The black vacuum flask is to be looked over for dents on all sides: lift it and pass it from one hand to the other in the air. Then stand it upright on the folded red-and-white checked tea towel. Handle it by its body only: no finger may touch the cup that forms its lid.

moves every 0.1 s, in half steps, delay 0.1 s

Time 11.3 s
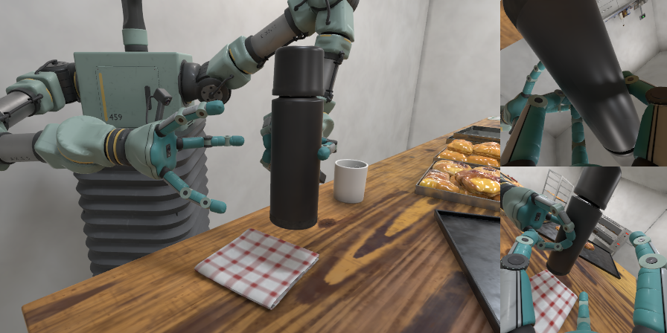C517 R491530365598500481481500402142t500418647i571541647m429541647e364532390 L513530369463500407593500463052t500565646i509483641m494483640e544462440

hold
hold
R514496503497500500500
R535496502494500500500
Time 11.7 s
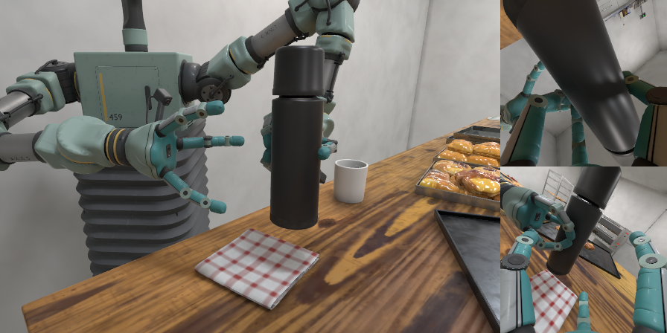C517 R491530365598500481481500402142t500418647i571541647m429541647e364532390 L513530369462500407593500462052t500565646i509483641m494483640e544462440

R561496500492500500500
R578496497489500500500
R589496495
R589496492
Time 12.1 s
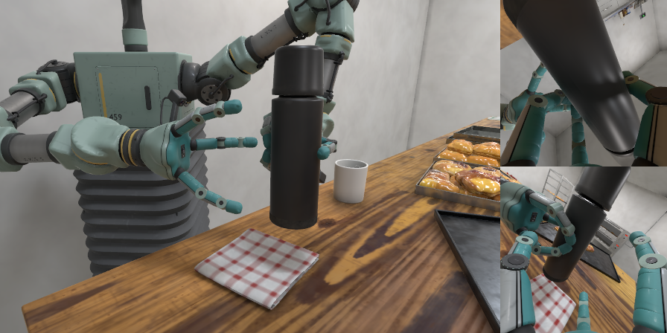C517 R497530365598500481481497402142t500418647i571541647m429541647e372533391 L513530369462500407593500462052t500565646i509483641m494483640e544462440

R581496492497500500500
R567496491t500504500i497498500m503498500
R550496494t500512500i490494500m510494500
R535496496t500512500i490494500m510494500
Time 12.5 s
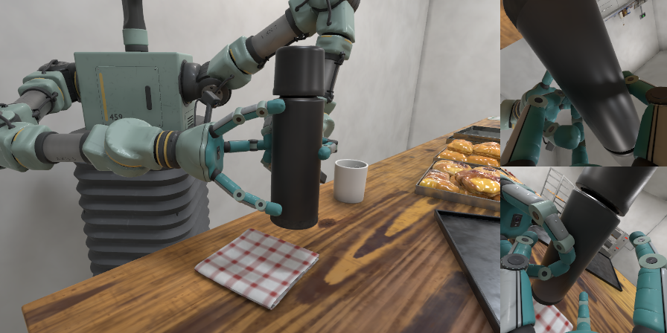C517 R512530363598499482482494402142t500419647i570540647m430540647e386531392 L513530369462500407593500462052t500565646i509483641m494483640e544462440

Rt500509499i491495499m509495499
Rt500506500i491495500m509495500
Rt500505500i490494500m510495500 Lm510524488
Ri490494500m510494500
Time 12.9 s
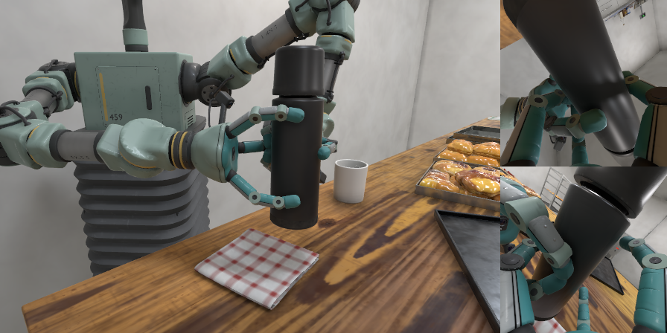C517 R517530362598499482482494402119t500432647i558534647m442534647e391530393 L513530369462500407593500462052t500565646i509483641m494483640e544462440

Rt500493500i490494500m510494500
Ri490494500m510494500
Ri490494500m510494500
Ri490494500m510494500
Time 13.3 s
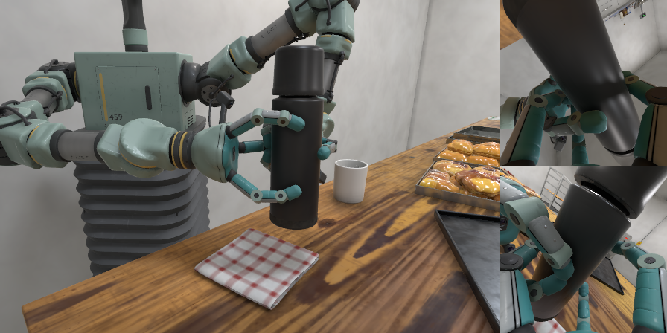C517 R517530362598499482482494402101t500430647i546526647m454527647e391530393 L513530369462500407593500462052t500565646i509483641m494483640e544462440

Ri489494500m510494500
Ri489494500m511494500
Ri489494500m511494500
Ri489493500m511493500
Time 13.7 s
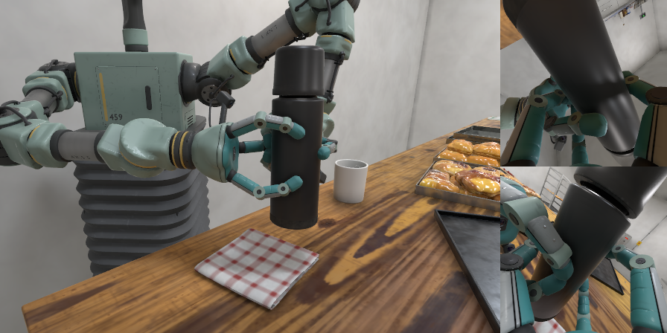C517 R517530362598499482482494402085t500427647i534520647m466520647e391530393 L513530369462500407593500462052t500565646i509483641m494483640e544462440

Rt500504500i495496499m505496499
Rt500522500i490493495m510493495
Rt500534498i478486488m522486488
Rt500542495i467479479m533479479
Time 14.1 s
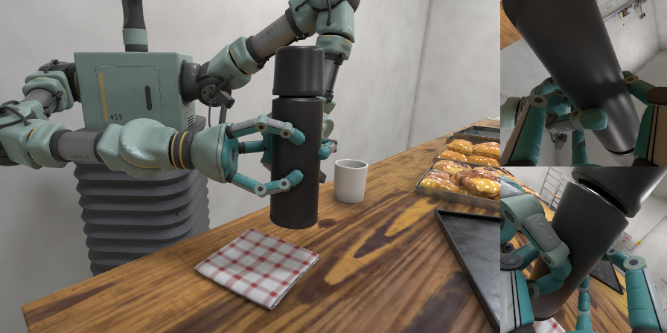C517 R517530362598499482481494402070t500432647i525516647m474516647e391530393 L513530369463500407593500463052t500565646i509483641m494483640e544462440

Rt500542495i468476478m532476478
Ri474476480m526476480
Rm520477483
Ri481477483
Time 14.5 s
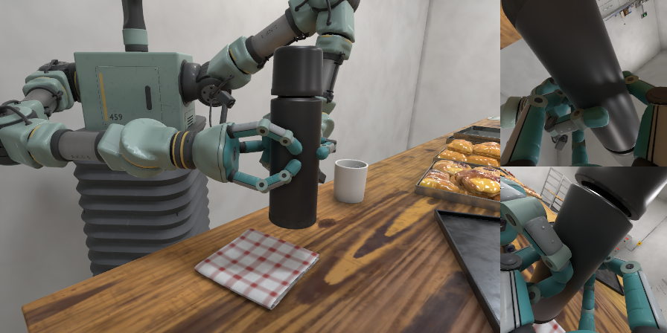C517 R517530362598499482482494402054t500436646i511518642m490518642e391529393 L512530369462500408592500462052t500565646i509483641m494483640e544462440

Lt500471499i486515489m510517491
R494496503499502499500 Lt500490501i496506498m503506498
Lt500501500i501500500m499500500
Lt500502500i502500501m498500501
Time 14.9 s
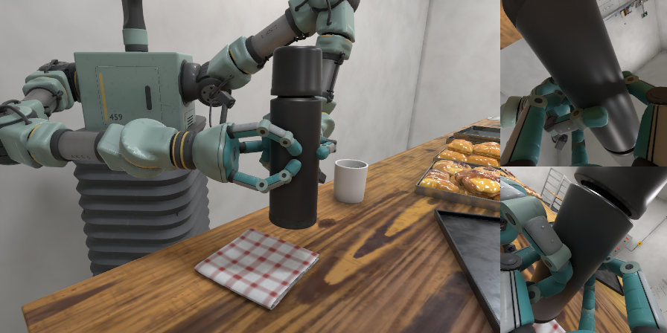C517 R517530362598499482482494402054t500436646i510518642m490518642e391529393 L512530369461500408592500461053t500565646i509482641m495482640e544462440

L499496501t500503500i502500500m496500501
Lt500504500i503500500m495500501
R497492506i485476485m517478485 Lt500508500i524493503m474489504
Lt500513500i545482503m450483504
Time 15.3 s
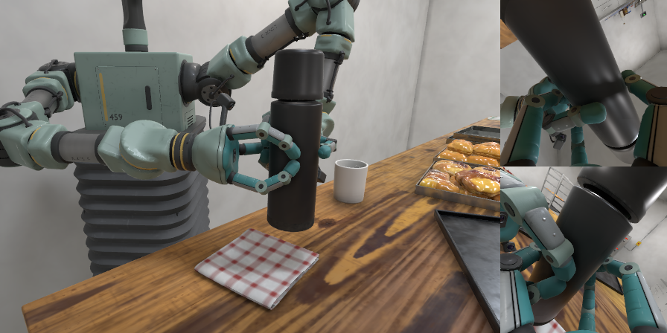C517 R517531362598499481481493402053t500436646i508518641m491518641e391530393 L512530369462500407593500462060t500569646i512480642m492480640e544462440

Lt500510501i557480499m444480501
L499498504t500504501i539485499m463489501
Lt500503500i519493499m479493500
Li505498501
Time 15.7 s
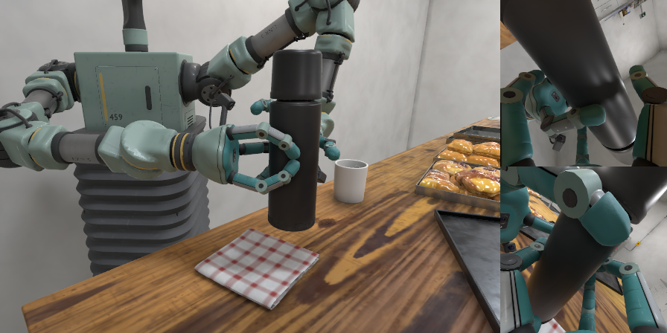C517 R517531362598499482481493402053t500436646i507518641m491518641e391531393 L513530369462500407593500462139t500581646i566461645m437461645e544462440

Ri487476486m516477485 Lt500502500i500500502m497499501
Lt500499500
hold
hold
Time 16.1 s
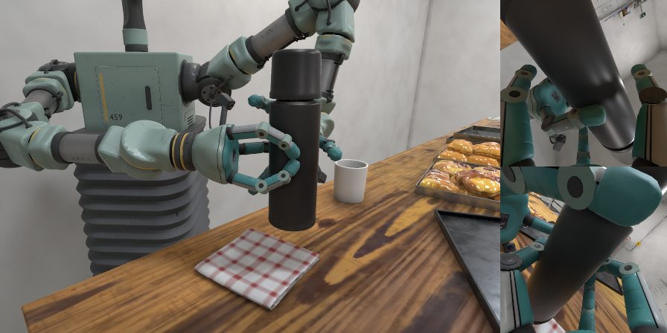C517 R517531362598498482481493402053t500436646i507518641m491518641e391531393 L513530369462500407593500462142t500583646i572458646m429458647e544462440

L498496507
Ri487475486 L505496523
L515494544
L526492570
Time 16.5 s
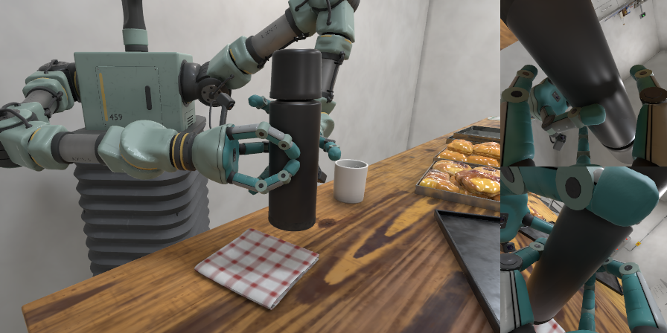C517 R517531362598498482481493402053t500436646i507518641m491518641e391531393 L513530370462500407593500462142t500582646i571459647m429459647e544462440

R496494504 L534488590
R483494503503498500500i488474486 L538482603e514482567
R467498501504494501500 L539478604e506476564
R445506495508486500500 L532474594
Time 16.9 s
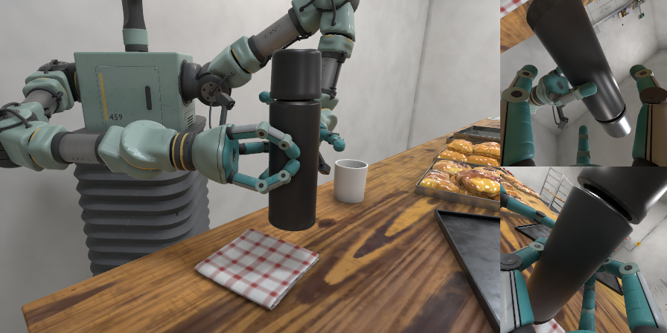C517 R517531362598499482482493402053t500436646i507518641m491518641e391530393 L518529381463500407593500463142t500582646i571459647m429459647e547460450

R428520492511480500500 L527472577
R431536489511476500500 L519472557
R445548492508478500500 L512476541
R466548497506484500500 L508484526
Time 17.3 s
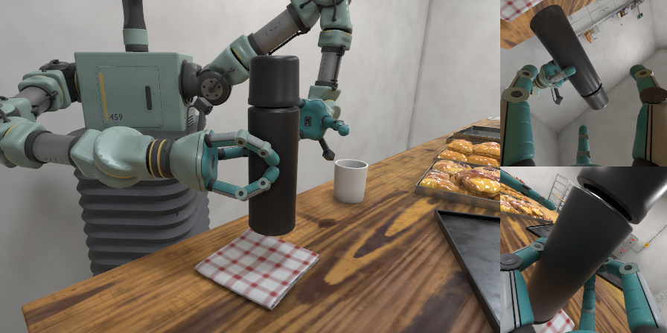C517 R508534361600500490490498401053t500436646i507518641m491517641e383527391 L523525394463500407593500463142t500582646i571459647m429459647e546455459

R482540501t500540495i489473487m515476486
R493524504
hold
L496496504500500500500
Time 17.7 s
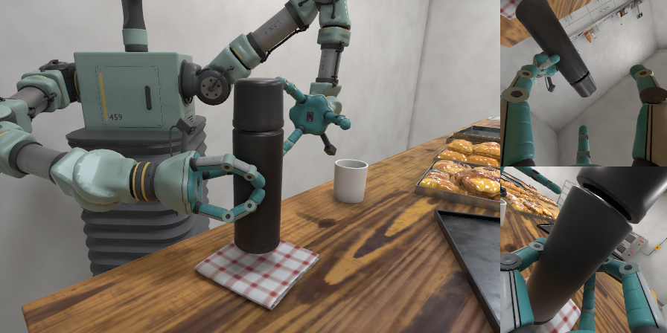C517 R504541360600500497497499400053t500435646i507518641m491517641e381528391 L524524397462500407593500462142t500582646i571459647m429459647e546454461

hold
hold
L497496503
hold
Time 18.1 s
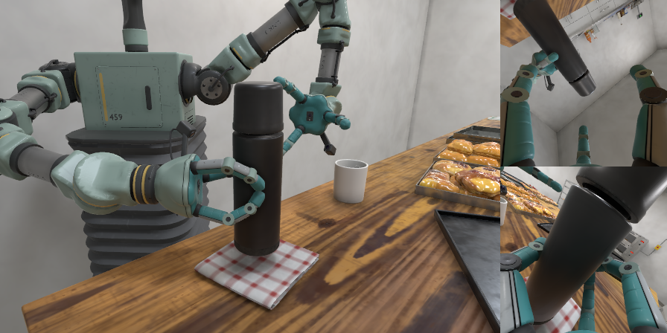C517 R504542360600500497497500400052t500435646i508517641m491517641e382528391 L524524397462500407593500462142t500582646i571459647m429459647e546454461

hold
R497492503
R497490503
Ri490473487
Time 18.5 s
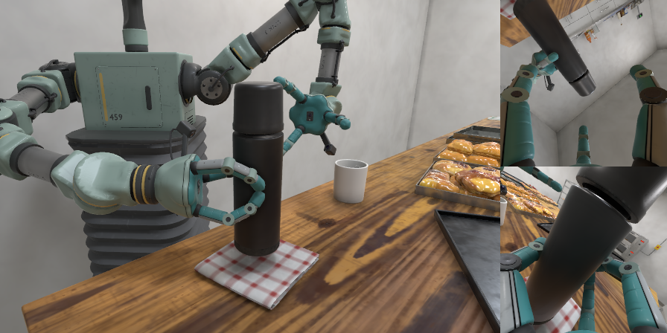C517 R504542360600500497497500400052t500435646i508517641m491517641e382528391 L524524397462500407593500462142t500582646i571459647m429459647e546454461

hold
hold
hold
R496500504499500499500
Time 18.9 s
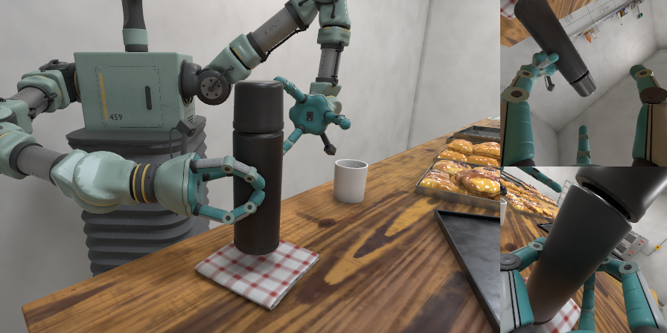C517 R504542360600500497497500400052t500435646i508517641m491516641e382528391 L524524397462500407593500462142t500582646i571459647m429459647e546454461

R496508504496500499500
R496516504
R499520504496500499500m514477487
R499520504
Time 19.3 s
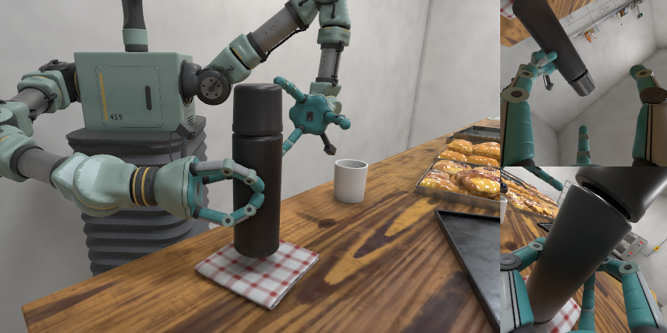C517 R504543360600499497497498400052t500435646i508517641m491516641e381530391 L524524397462500407593500462142t500582646i571459647m429459647e546454461

R499518504
R499512504499500499500
R499508504i491473488
hold
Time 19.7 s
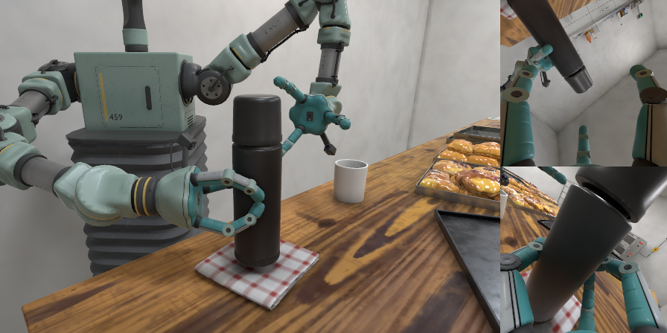C517 R504547360600499497497496400052t500434646i508517641m491516641e382533392 L524524397462500407593500462142t500582646i571459647m429459647e546454461

R497498503
hold
hold
hold
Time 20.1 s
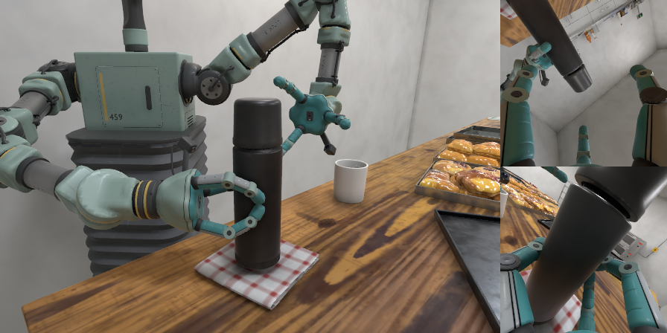C517 R504548361600498497497496400052t500434645i508516641m492516641e383534392 L524524397462500407593500462142t500582646i571459647m429459647e546454461

hold
R496498501
Ri490473487m512478487
hold
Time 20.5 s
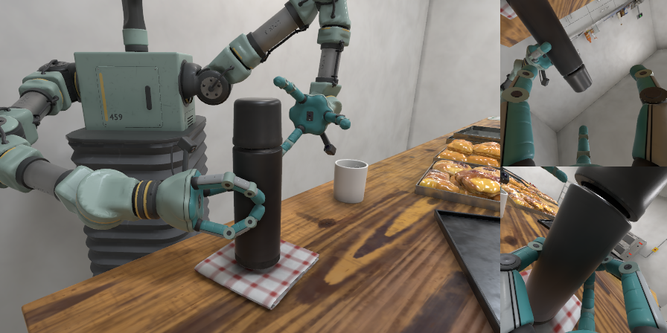C517 R504548360600498497497496400052t500434645i508516641m492516641e383534392 L524524397462500407593500462142t500582646i571459647m429459647e546454461

hold
Rt500522500i492489494m508490494
Rt500501500i499500500m501500500
Rt500499500i501500500m499500500
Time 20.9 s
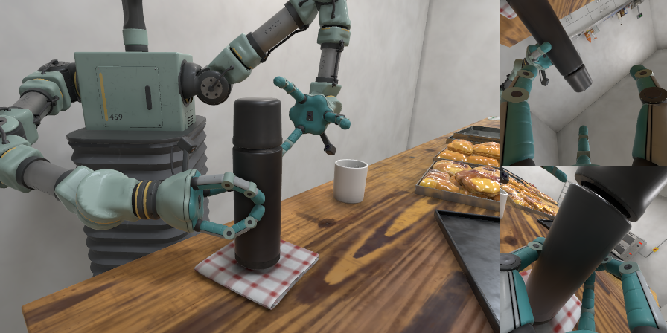C517 R504548360600498497497497400052t500434645i508516641m492516641e383534392 L524524397462500407593500462142t500582646i571459647m429459647e546454461

Rt500498500i503500500m498501500
Rt500497500i504501500m496501500
Rt500496500i514504502m486505502
Rt500490500i534512504m468511504
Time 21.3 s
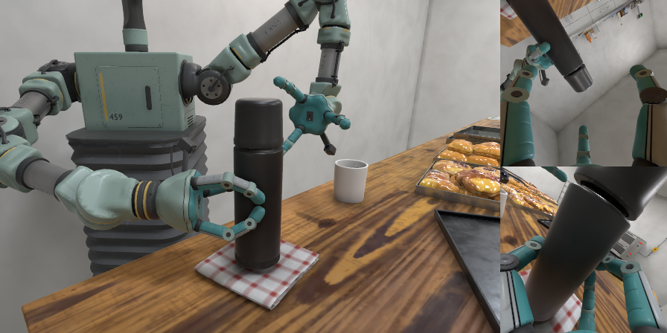C517 R504548360600499497497497400058t500430645i511518642m490518642e383534392 L524524397462500407593500462142t500582646i571459647m429459647e546454461

Rt500488500i542516504m459516504
Rt500492501i539516502m460516502
Ri527511501m472512501
Ri519508499m480508499
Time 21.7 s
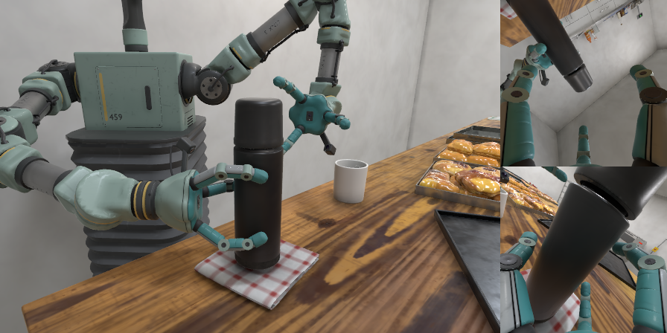C517 R504548360600499497497496400120t500417645i552533647m449533647e383533392 L524524397462500407593500462142t500582646i571459647m429459647e546454461

hold
hold
Rt500501501
hold
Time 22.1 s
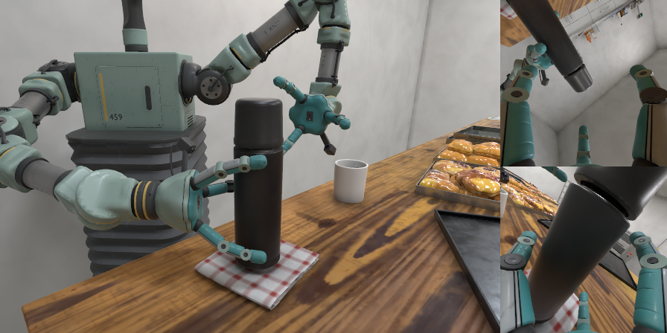C517 R504548360600499497497496400142t500417646i571541646m430541646e383533392 L524524397462500407593500462142t500582646i571459647m429459647e546454461

hold
R484496504
R463496505
R432492504
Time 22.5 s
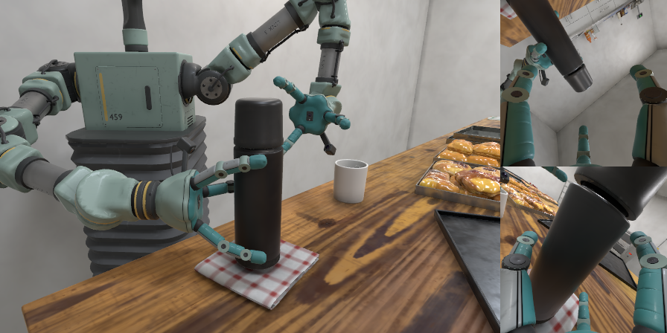C517 R504548360600499497497496400142t500418647i571541646m429541646e382533392 L524524397462500407593500462142t500582646i571459647m429459647e546454461

R404488507
R384480506
R377472508e378486498
R384466506500498500500e390478501
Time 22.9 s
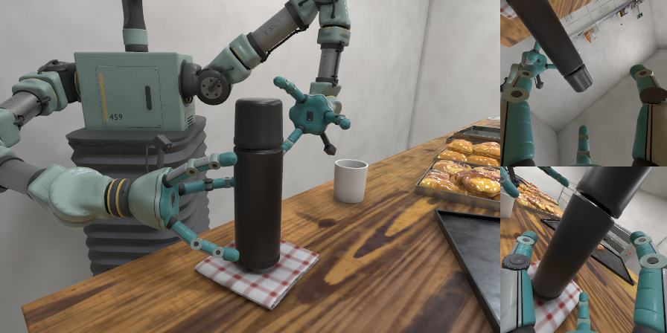C517 R492547361600499497497496400142t500418647i571541646m429541646e369533391 L524524397462500407593500462142t500582646i571459647m429459647e546454461

R402462508
R423462507
R446466505
R465476504
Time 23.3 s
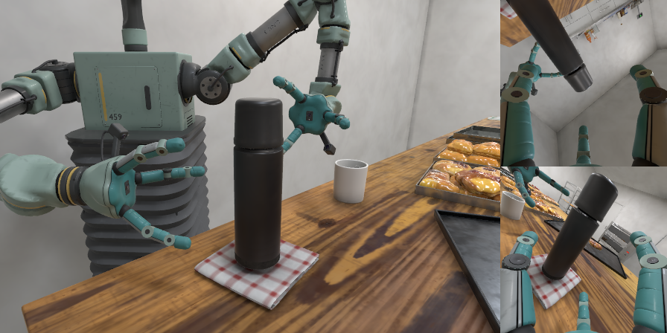C517 R475542361600499497497496400142t500418647i571541646m429541646e353530391 L524524397462500407593500462142t500582646i571459647m429459647e546454461

R480484502
hold
hold
hold
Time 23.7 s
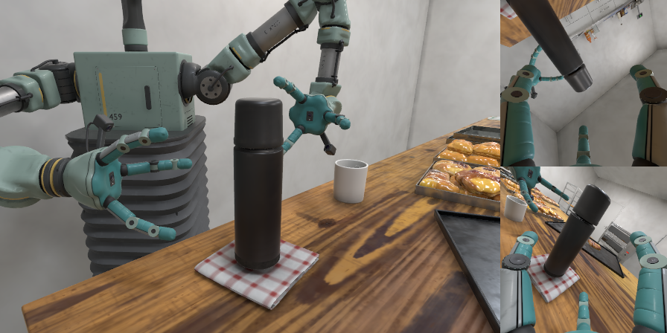C517 R471539361600499497497496400142t500418647i571541646m429541646e349527391 L524524397462500407593500462142t500582646i571459647m429459647e546454461

hold
hold
hold
R500498503
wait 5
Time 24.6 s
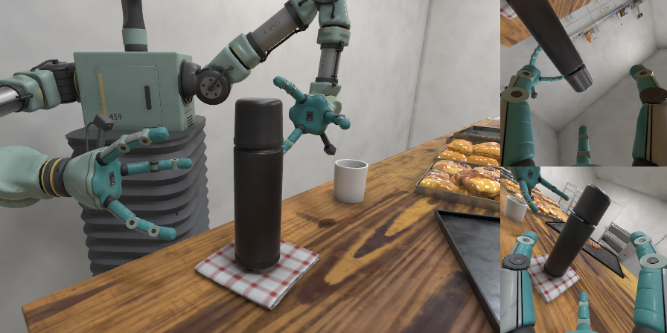C517 R472539361600499498497496400142t500418647i571541646m429541646e349527391 L524524397462500407593500462142t500582646i571459647m429459647e546454461

hold
hold
hold
hold
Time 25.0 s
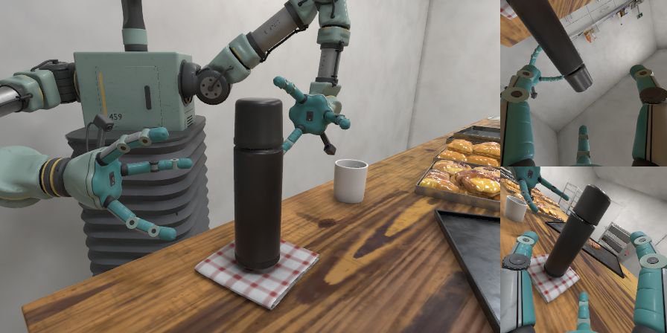C517 R472539361600499498497496400142t500418647i571541646m429541646e349527391 L524524397462500407593500462142t500582646i571459647m429459647e546454461

hold
hold
hold
hold
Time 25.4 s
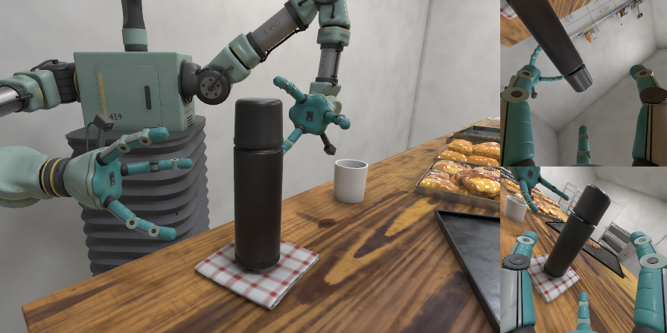C517 R472539361600499498497496400142t500418647i571541646m429541646e349527391 L524524397462500407593500462142t500582646i571459647m429459647e546454461

done
